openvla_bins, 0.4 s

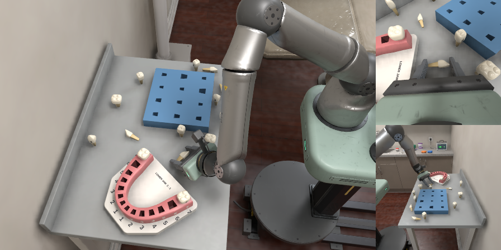R -18 93 1015, -55 -6 84, 70 -59 41, 55. Base. Camera 904, 0 -57 -82

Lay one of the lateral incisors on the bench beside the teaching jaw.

128 129 129 128 129 130 153 128 128 128
